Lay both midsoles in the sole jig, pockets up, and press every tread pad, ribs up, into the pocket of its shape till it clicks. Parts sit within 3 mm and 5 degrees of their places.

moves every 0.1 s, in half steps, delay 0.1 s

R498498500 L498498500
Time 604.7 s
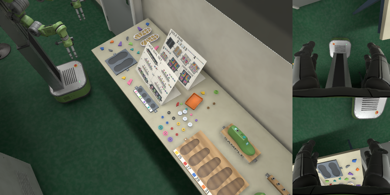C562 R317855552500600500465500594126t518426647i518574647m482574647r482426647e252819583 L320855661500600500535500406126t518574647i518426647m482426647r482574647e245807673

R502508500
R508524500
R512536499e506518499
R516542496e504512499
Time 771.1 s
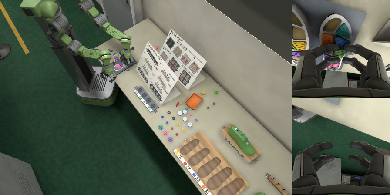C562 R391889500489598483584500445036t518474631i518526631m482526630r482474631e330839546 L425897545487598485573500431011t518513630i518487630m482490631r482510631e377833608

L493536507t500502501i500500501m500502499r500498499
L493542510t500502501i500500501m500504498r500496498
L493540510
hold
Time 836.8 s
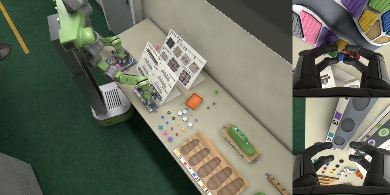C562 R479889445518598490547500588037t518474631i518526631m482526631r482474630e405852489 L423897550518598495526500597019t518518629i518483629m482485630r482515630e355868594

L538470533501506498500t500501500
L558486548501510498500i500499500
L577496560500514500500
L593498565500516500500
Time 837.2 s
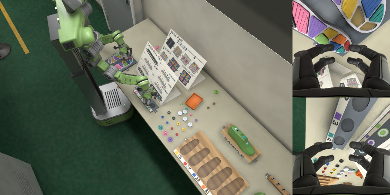C562 R478888445518598490547500588037t518474631i518526631m482526631r482474630e405852489 L431890557519598494531500595030t518523630i518477631m482477631r482523631e359865592

L604498556501516498500
L611498542501516498500
L614500526501516498500
L611504514501516498500
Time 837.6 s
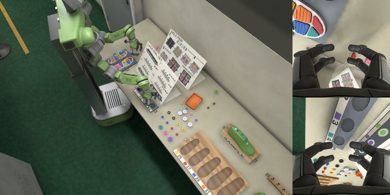C562 R479888445518598490547500588037t518474631i518526631m482526631r482474630e405852489 L453890568517598491542501591030t518523630i518477631m482477631r482523631e375863590

L593512504501514496500
L573518502501510496500
L542522501
L519524500499502497500
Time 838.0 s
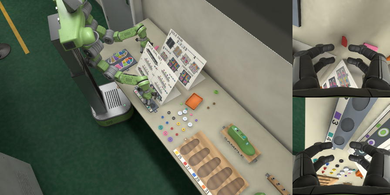C562 R479889445518598490547500588037t518474631i518526631m482526631r482474630e405852489 L474893570516598490551500586030t518523630i518477631m482477631r482523631e392859589

L504520499
L498512499
hold
hold
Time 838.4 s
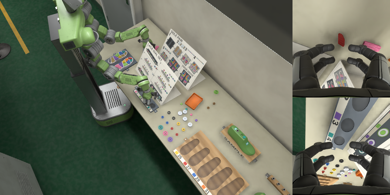C562 R478888445518598490547500588037t518474631i518526631m482526631r482474630e405852489 L476897570517598490552500585030t518523630i518477631m482477631r482523631e393859589

hold
L497512503500496500500t500495501i500505500m500505500r500495500
L494524505500494500500
L495528503501494498500t500496500i500505500m500505500r500495500
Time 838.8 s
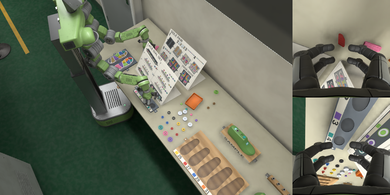C562 R479889445518598490547500588037t518474631i518526631m482526631r482474630e405852489 L476898570517598490551500586028t518522630i518477631m482478631r482522631e393860589

L495524503t500497500i500505500m500505500r500495500
L497514501i500505500m500505500r500495500
L497508501t500498500i500505500m500505500r500495500
Lt500497500i500505500m500505500r500495500
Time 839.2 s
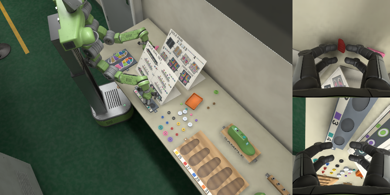C562 R479889445518598490547500588037t518474631i518526631m482526631r482474630e405852489 L476904571518598491549500587016t518516631i518485631m482485631r482515631e391862589

Lt500496500i500505500m500505500r500495500
Lt500501500i500500499m500505500r500495500
Li500500499m500505500r500495500
Lm500505500r500495500
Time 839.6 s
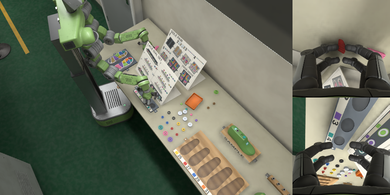C562 R479889445518598490547500588037t518474631i518526631m482526631r482474630e405852489 L476904571518598491549499587013t518515632i518486632m482490631r482510631e391862589

Lt500498499i500502499m500501499r500499499
Lt500496498i500505498m500502497r500498497
hold
Lt500496499i500505498m500503498r500497498
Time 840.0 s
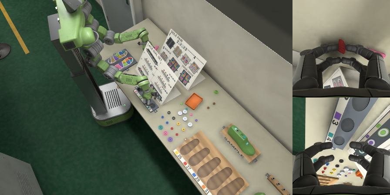C562 R479889445518598490547500588037t518474631i518526631m482526631r482474630e405852489 L476904571518598491549500587013t518516630i518486630m482493630r482507630e391862589

hold
Lr500498500
hold
L497498501
L497490501
L497480501
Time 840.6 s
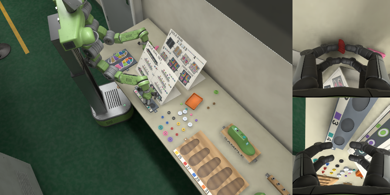C562 R479889445518598490547500588037t518474631i518526631m482526631r482474630e405852489 L476904571518598491549499587013t518515631i518486631m482494629r482507630e391862589

L489462501499506502500
L477450501499516502500
L454448498500534500500
L428454496500550500500
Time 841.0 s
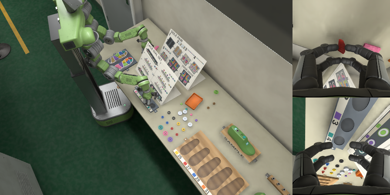C562 R479889445518598490547500588037t518474631i518526631m482526631r482474630e405852489 L471894571516598488560500580013t518515631i518486631m482494629r482507630e389860589

L404470497500566500500
L391486499499578502500
L382496500499582502500
L382500500499584502500
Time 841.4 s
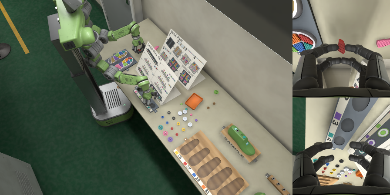C562 R478889445518598490547500588037t518474631i518526631m482526631r482474630e405852489 L452890570510598482589499545013t518515631i518486631m482494629r482507630e379860591

L384502503499582502500
L387504504501578503500
L404510505501568503500
L423516505499554502500
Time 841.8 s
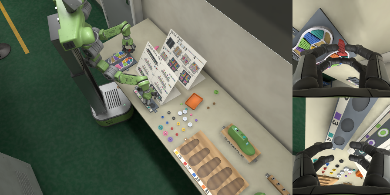C562 R479889445518598490547500588037t518474631i518526631m482526631r482474630e405852489 L428890570498598481599499489013t518515631i518486631m482494629r482507630e360856594

Re500502500 L453522504499532502500e458480508
L476522503499516502500
L491518501
L496512501
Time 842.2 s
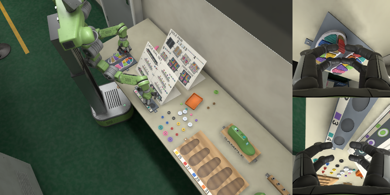C562 R478889445518598490547500588037t518474631i518526631m482526631r482474630e405852488 L419894571493598481595500468013t518515631i518486631m482494629r482507630e350852595

hold
hold
L497500501
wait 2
L499500504
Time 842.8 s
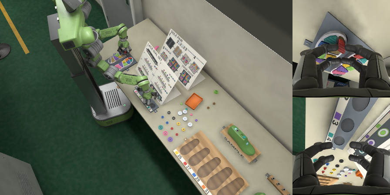C562 R479889445518598490547500588037t518474631i518526631m482526631r482474630e405852488 L419896571493598481595500468013t518515631i518486631m482494629r482507630e350853596

hold
L499504504
L497508503501500498500
L497508501
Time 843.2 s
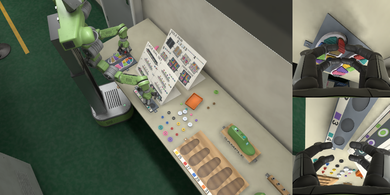C562 R479889445518598490547500588037t518474631i518526631m482526631r482474630e405852488 L419896571493598481595500468013t518515631i518486631m482494629r482507630e350853596

L497504501
L497502501
hold
hold
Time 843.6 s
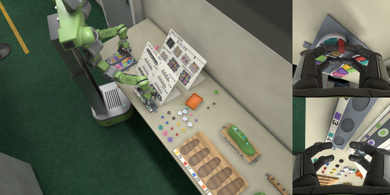C562 R479889445518598490547500588037t518474631i518526631m482526631r482474630e405852488 L419897572494598481595500468013t518515631i518486631m482494629r482507630e349854596

Lt500498499i500503499m500501500r500499500
Lt500500499i500501500m500501500r500499500
Lt500501500i500499500m500499500r500501500
Lt500502500i500498500m500498500r500502500
L498494499t500503500i500497500m500497499r500503499
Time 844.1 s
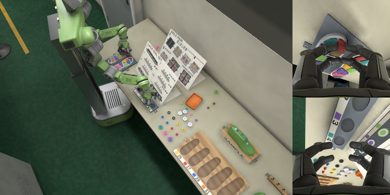C562 R479889445518598490547500588037t518474631i518526631m482526631r482474630e405852488 L419897572494598481595500468013t518516631i518487630m482493630r482507630e349854596

L500490500t500503500i500496501m500497500r500503500
L499492502t500504500i500495500m500491500r500509500
L497496501t500501500i500497500m500491501r500509501
hold
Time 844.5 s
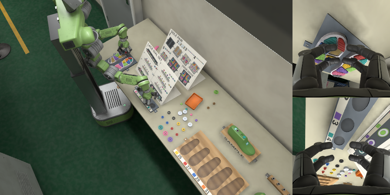C562 R479889445518598490547500588037t518474631i518526631m482526631r482474630e405852488 L419896571494598481595500468021t518519631i518483631m482489630r482511630e349854596

hold
L495498494t500494499i500503500m500503500r500497500
L494498487t500493499i500505500m500505500r500495500
Lt500494500i500505500r500495500
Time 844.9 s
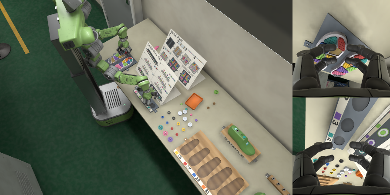C562 R479889445518598490547500588037t518474631i518526631m482526631r482474630e405852488 L419896570494598481595500468018t518516631i518482631m482484630r482516631e349854596

L497502497t500497500i500505500m500505500r500495500
L497502501499500502500t500498500i500505500m500504500r500496500
L497502501t500497500i500504500r500497500
L497506501t500499499i500503498m500503498r500497498
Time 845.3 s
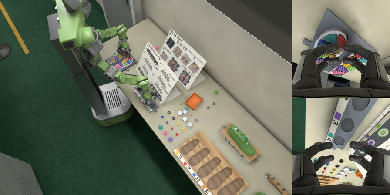C562 R479889445518598490547500588037t518474631i518526631m482526631r482474630e405852488 L419896570493598481595500468007t518511630i518489631m482489630r482511631e350854596

L497512501t500499500i500501500m500501500r500499500
L497520501i500502499m500502499r500498499
L495528503t500499500i500503499m500503499r500497499
L491536501
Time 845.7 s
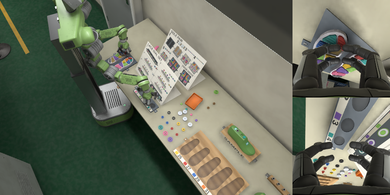C562 R478888445518598490547500588037t518474631i518526631m482526631r482474630e405852489 L419898570494598481595500468002t518509628i518491628m482491630r482509630e349855596

L491538503
L492536504i500500504
hold
hold
